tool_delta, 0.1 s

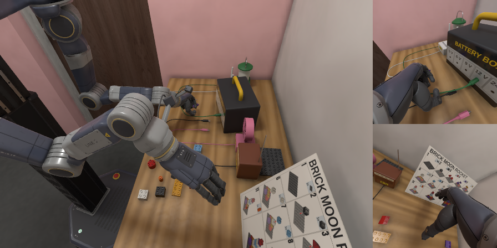R -6 457 242, 0 100 0, 94 0 -34, 96, tips 15 -12 123, 21 106 124, 4 106 125, -13 107 122, -28 104 102. L 1 643 704, 49 87 -7, -14 0 -99, 9, tips 17 -30 107, 18 -64 108, 6 -44 74, -10 -40 66, -21 -39 59. Base. Camera 693, -5 72 69, 100 7 0

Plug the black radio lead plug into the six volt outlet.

R500500500 L511491522499500501500t500500500i500500500m500500500r500500500l501500500 B500500500
